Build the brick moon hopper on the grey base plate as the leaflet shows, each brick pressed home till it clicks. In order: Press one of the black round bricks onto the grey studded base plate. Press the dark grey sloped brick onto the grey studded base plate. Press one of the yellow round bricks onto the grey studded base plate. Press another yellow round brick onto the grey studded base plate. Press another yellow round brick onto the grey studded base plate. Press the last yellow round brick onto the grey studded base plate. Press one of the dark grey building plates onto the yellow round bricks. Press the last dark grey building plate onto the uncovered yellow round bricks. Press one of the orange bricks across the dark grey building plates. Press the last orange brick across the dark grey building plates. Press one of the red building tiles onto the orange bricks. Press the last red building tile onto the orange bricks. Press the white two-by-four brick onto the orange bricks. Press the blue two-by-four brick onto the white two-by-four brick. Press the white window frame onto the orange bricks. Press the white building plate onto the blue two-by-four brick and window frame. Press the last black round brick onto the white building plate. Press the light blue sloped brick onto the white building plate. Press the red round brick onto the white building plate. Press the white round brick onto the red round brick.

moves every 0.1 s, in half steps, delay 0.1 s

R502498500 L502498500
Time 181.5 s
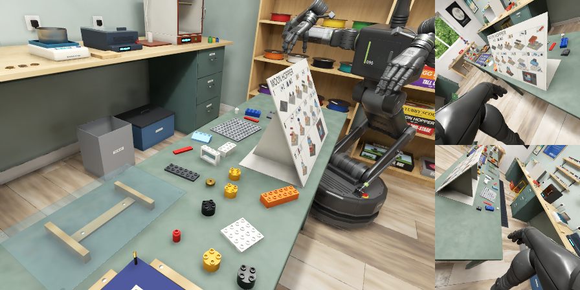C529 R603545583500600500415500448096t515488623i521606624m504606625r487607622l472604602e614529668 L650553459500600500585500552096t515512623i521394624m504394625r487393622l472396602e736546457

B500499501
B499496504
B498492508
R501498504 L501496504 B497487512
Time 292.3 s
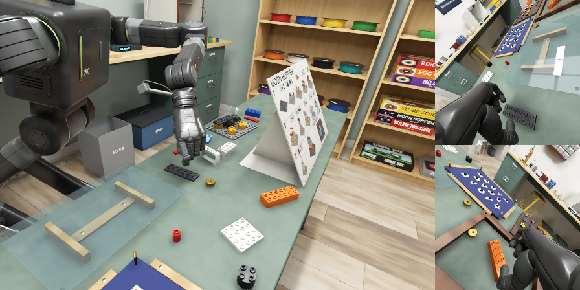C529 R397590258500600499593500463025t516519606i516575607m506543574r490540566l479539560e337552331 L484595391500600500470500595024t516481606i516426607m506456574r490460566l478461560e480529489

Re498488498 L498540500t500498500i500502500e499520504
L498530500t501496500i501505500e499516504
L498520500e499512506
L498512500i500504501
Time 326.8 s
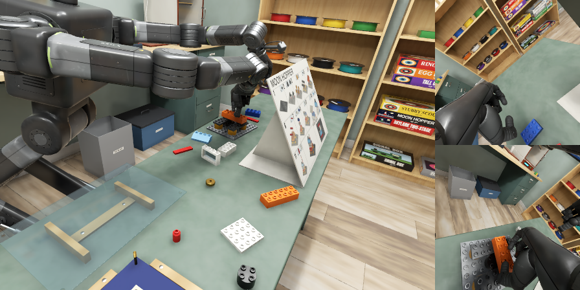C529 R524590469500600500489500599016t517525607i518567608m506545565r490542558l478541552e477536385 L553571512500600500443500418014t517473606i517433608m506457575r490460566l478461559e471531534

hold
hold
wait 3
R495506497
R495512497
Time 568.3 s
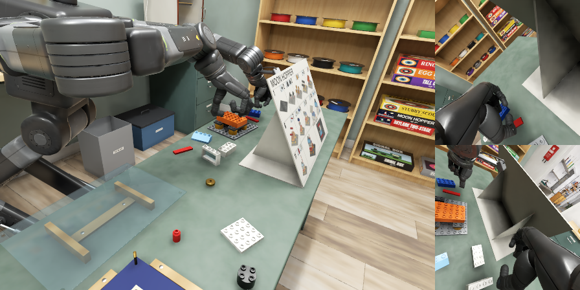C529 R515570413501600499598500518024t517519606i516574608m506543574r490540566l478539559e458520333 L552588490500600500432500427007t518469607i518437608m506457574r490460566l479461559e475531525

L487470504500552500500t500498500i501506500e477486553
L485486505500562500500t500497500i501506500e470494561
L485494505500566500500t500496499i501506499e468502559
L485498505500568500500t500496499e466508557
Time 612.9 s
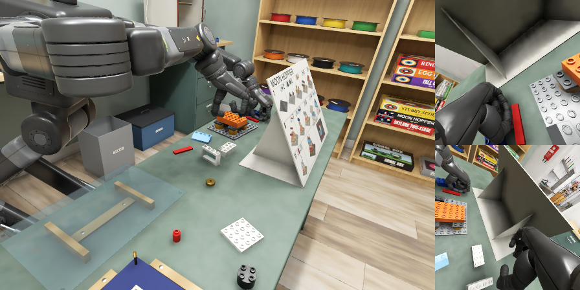C529 R515571413500600499598500518024t517519606i516574608m506543574r490540566l478539559e458520333 L553606494500600500411500545000t517461606i520450607m507456565r490458559l478459553e465538544

L496488497
L496476497
L496460497t500500499i500498499m500500502r500501501l501501501
L495458497t500507500i499489500m500502504r500502504l501502503
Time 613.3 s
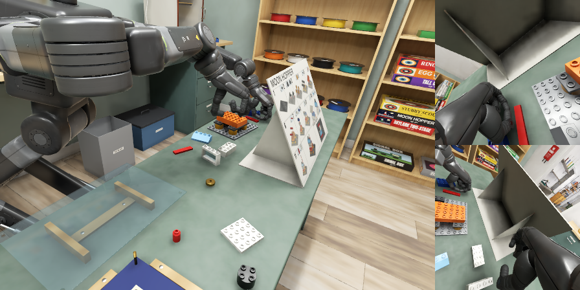C529 R515570413501600499598500518024t517519606i516574608m506543574r490540566l478539559e457520333 L553603494500600500411500545000t517461606i519450607m507456565r490457558l478458553e465538543

L496470497t500512501i498484500m499501508r500503505l501502506
Lt500512501i498486501r500501506
Lm500499505l500501504
Lr500500502l500500502
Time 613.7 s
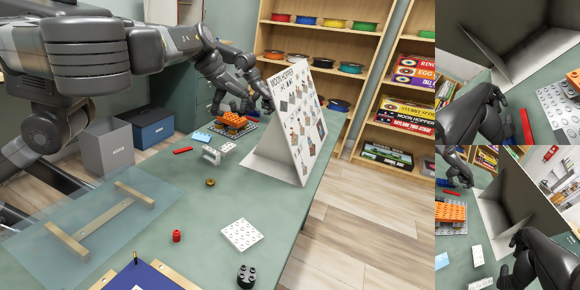C529 R515570413501600499598499518024t517519606i516574608m506543574r490540566l478539559e457520333 L553598494500600500411500545010t517471607i518435608m506457572r490460563l479461558e464535544

Lr500500502
L495496497r500500501
L495490497e505496493
L496474499500494500500
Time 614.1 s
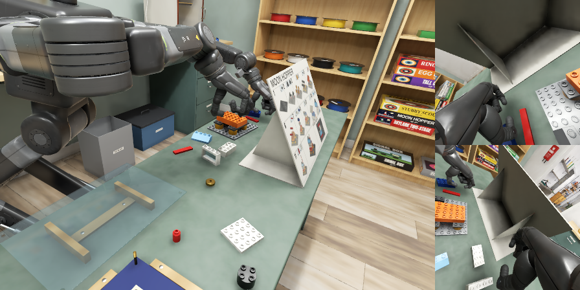C529 R515570413501600499598500518024t517519606i516574608m506543574r490540566l478539559e457520333 L553597494500600500411500545014t517474607i517432608m507456574r490460566l478461560e464535544

L496456499500486500500
L495450497500472500500
L495462497500456500500
L495478497500444500500
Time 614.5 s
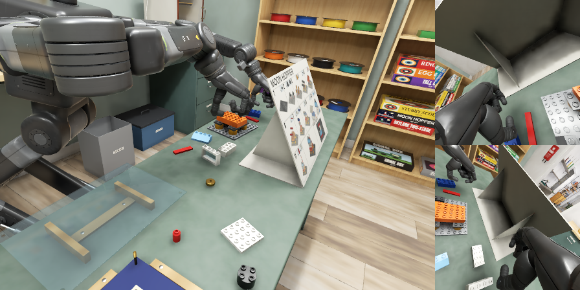C529 R515570413501600499598499518024t517519606i516574608m506543574r490540566l478539559e457520333 L553589494500600500405500533014t517474607i517432608m507456574r490460566l478461560e464530545

L496490497502438500500
L495498497502432500500e521490467
L495500495500432500500
L495500497500432500500
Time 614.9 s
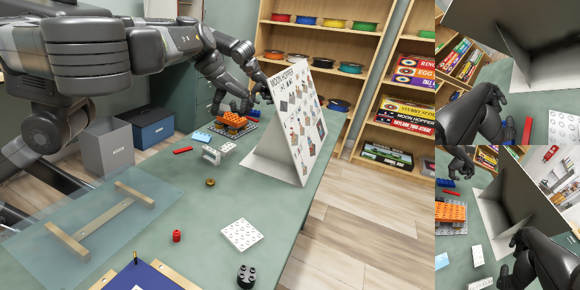C529 R515570413501600499598500518024t517519606i516574608m506543574r490540566l478539559e457520333 L553587494500600500401500489014t517474607i517432608m507456574r490460566l478461560e466527542

L496500497500432500500
L495500497500432500500e529502445
L495500497500436500500
L496500497500446500500
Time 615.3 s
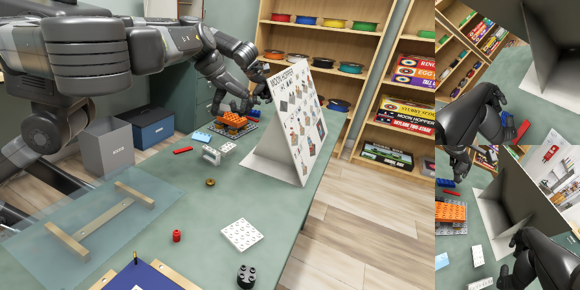C529 R515570413501600499598500518024t517519606i516574608m506543574r490540566l478539559e457520333 L552587494500600500416500446014t517474607i517432608m507456574r490460566l478461560e471526534

L496504497502458500500
L496510499502474500500
L496518499500488500500
L496520499
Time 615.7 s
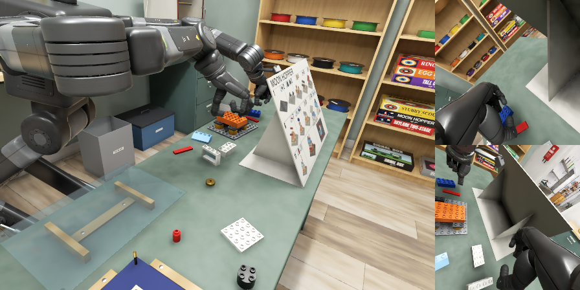C529 R515570413501600499598500518024t517519606i516574608m506543574r490540566l478539559e458520333 L552588494500600500433500426014t517474607i517432608m507456574r490460566l478461560e474526526

L496516497
L497510495
L496504497
hold
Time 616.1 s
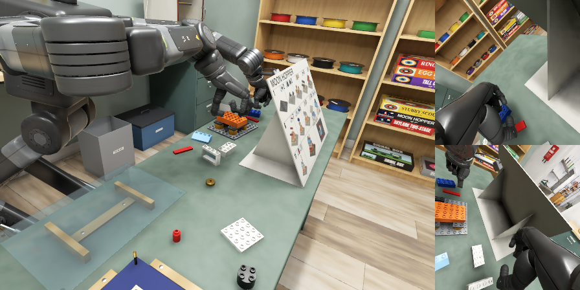C529 R515570413501600499598500518024t517519606i516574608m506543574r490540566l478539559e458520333 L552591494500600500433500426014t517474607i517432608m507456574r490460566l478461560e475528525

hold
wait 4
L496494497t500495500i501505500
L496484497500502500500
L495464497500510500500i501505500
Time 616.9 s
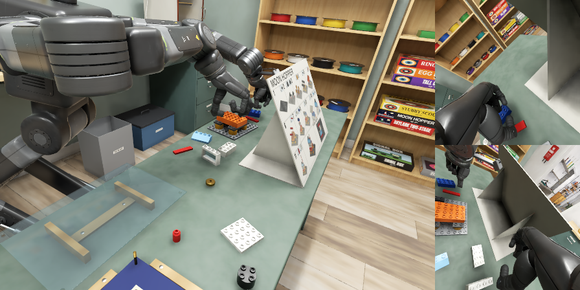C529 R515570413501600499598500518024t517519606i516574608m506543574r490540566l478539559e457520333 L552590494500600500433500426011t517472607i518435608m507456574r490460566l478461560e475528526

L492450498500520500500t500498500i500505500e492476519
L490456500500536500500i500505500e485476534
L486470499500550500500t500498500i500505500
L484486499500560500500t500497500i501505500
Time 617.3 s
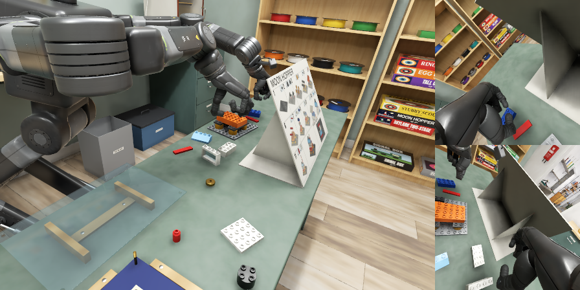C529 R515570413501600499598499518024t517519606i516574608m506543574r490540566l478539559e457520333 L551582494500600500421500439005t517468607i518441608m507456574r490460566l478461560e472523530

L484494499500566500500t500496500i501505500
L482500498500568500500t500496500i501505500
L482502498500568500500i500504499e470510547
L482500498500568500500t500497499e474510540
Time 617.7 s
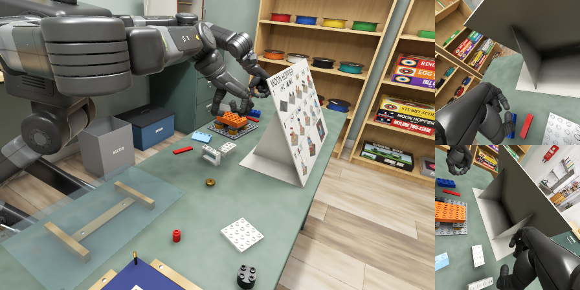C529 R515570413501600499598500518024t517519606i516574608m506543574r490540566l478539559e457520333 L548581494500600500402500481000t517464607i519447608m507456574r490460566l478461560e466523541

L484500499500566500500t500497500e477512532
L482500498498564500500t500496500i500501500e480516527
L484502499498560500500t500496500e486518520
L486514499500548500500t500499499
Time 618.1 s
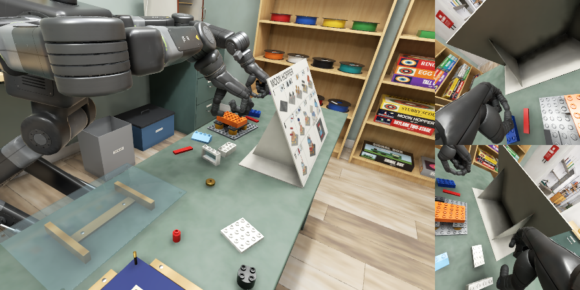C529 R515570413501600499598499518024t517519606i516574608m506543574r490540566l478539559e457520333 L546581494500600500403500526000t517461607i519448608m507456574r490460566l478461560e461524549

L490530498500534500500t501498498i501503498m500500498r500500498l500500498
L493546496500518500500m500500497r500500497l501500497
L495558497m500500497r500500497
L495550497t500498499m500500497r500499497l501499498
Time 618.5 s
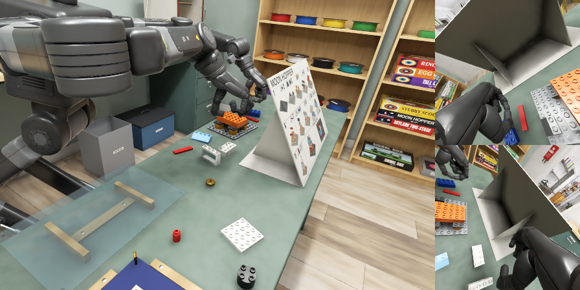C529 R515570413501600499598500518024t517519606i516574608m506543574r490540566l478539559e458520333 L544587494500600500411500545000t518460606i520449607m507456572r490460564l479461558e459528551

L496532497m500500497l500499498
L496514497r500499498
Ll500500499
hold
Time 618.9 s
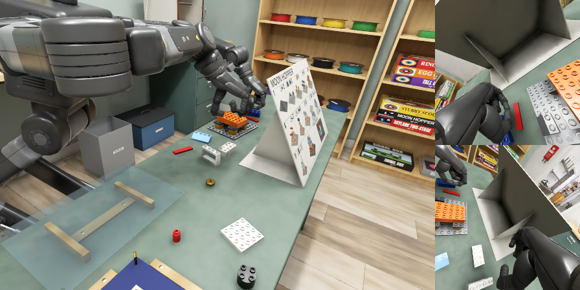C529 R515570413501600499598499518024t517519606i516574608m506543574r490540566l478539559e458520333 L544593494500600500411500545000t518460606i520449607m507456569r490459561l479460555e460531551

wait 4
L496512499
L496528501i500502499
L496540499
L496542497e509518487
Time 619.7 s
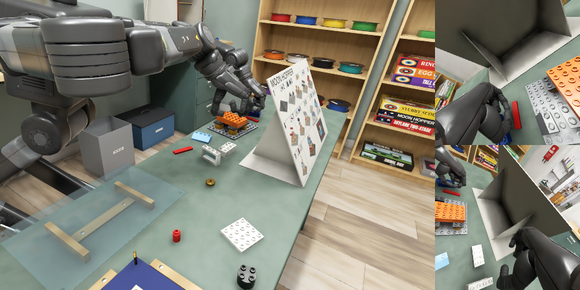C529 R515570413501600499598499518024t517519606i516574608m506543574r490540566l478539559e458520333 L544597494500600500411500545000t518460606i520449607m507456569r490459561l479460555e460533551

L495536497
L495528497
L496522497
L498520498
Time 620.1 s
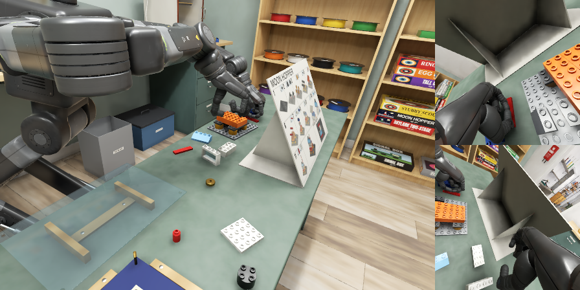C529 R515570413501600499598499518024t517519606i516574608m506543574r490540566l478539559e457520333 L544603494500600500411500545000t518460606i519449607m507456569r490459561l479460555e460535550

L503512495t500499499
L508510491t500497498i500503499m500500499r500499499l500500499
L523510484m500500498r500499498l500499498
L534510480t500495499m500500497
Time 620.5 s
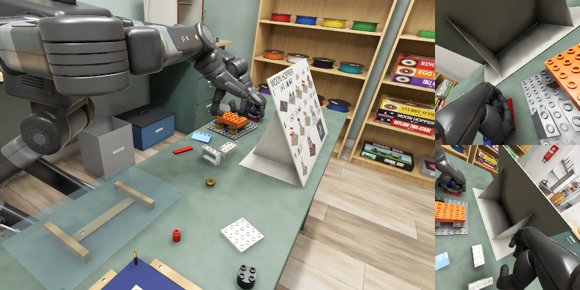C529 R515570413501600499598499518024t517519606i516574608m506543574r490540566l478539559e458520333 L546604493500600499411501545000t517461605i520450606m507456568r490458560l478460555e461536548

L530510481r500499498l500499498
L519510485m500499498
hold
L497506495t501496499
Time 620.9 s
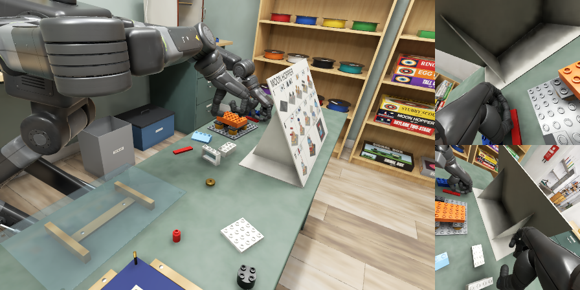C529 R515570413501600499598500518024t517519606i516574608m506543574r490540566l478539559e458520333 L553604490500600499411500545000t517460605i519450607m507456565r490457558l478459552e465537542

L495496497
L495484497
L495468497t501500500i500498500m500500502r500501501l501501501
L496456499t500507501i499490501r500502504l500501502
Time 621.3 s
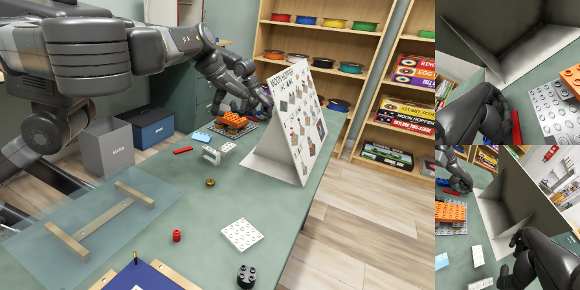C529 R515570413501600499598500518024t517519606i516574608m506543574r490540566l478539559e458520333 L553603490500600500411500545000t517460606i519449607m507455565r490457558l478459552e466537542

L495468497t500512501i498484500m499500505r500502506l500501504
Lt500512500r500501505l500501503
L496500497t500508500i499492500m500500506r500500504
Lm500501505l500500502
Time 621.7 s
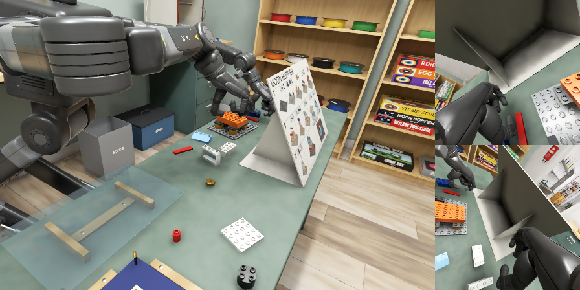C529 R515570413501600499598499518024t517519606i516574608m506543574r490540566l478539559e457520333 L552598490500600500411500545012t517472606i517434607m506455570r490460564l478460556e465534543

Lr500500502
L495496497
L495490497l501501502
L496474497500494498500e505488495
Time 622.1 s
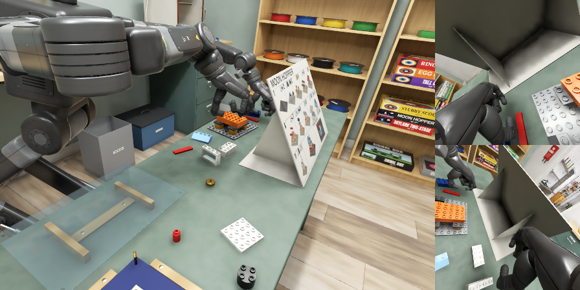C529 R515570413501600499598500518024t517519606i516574608m506543574r490540566l478539559e457520333 L552597490500600500411500545014t518474607i517432608m506456574r490460566l478460558e465534543

L496456497500486498500e502476498
L496450497500472500500
L494462499502456502500
L495478497502444500500
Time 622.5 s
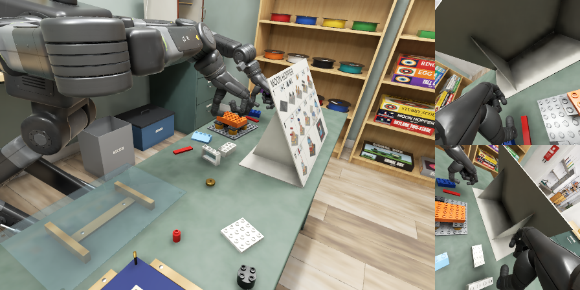C529 R515570413501600499598500518024t517519606i516574608m506543574r490540566l478539559e458520333 L553589490500600500405500533014t518474607i517432608m506456574r490460566l479461559e465529544

L495490497500438500500
L495498497500434500500
L495500497500432500500e524494460
L495500495500432500500
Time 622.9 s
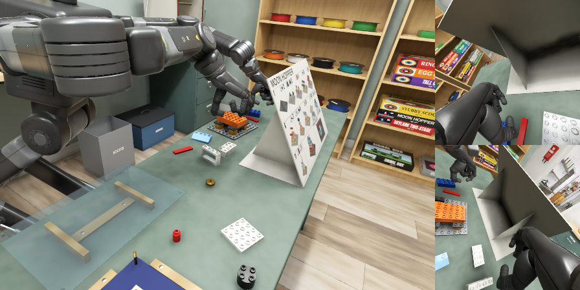C529 R515570413501600499598500518024t517519606i516574608m506543574r490540566l478539559e458520333 L552587490500600500401500490014t517474607i517432608m506456574r490460566l479461559e467526541

L496500497500432500500
L495502497502432500500
L495502497502436500500
L495502497500446500500e523506447
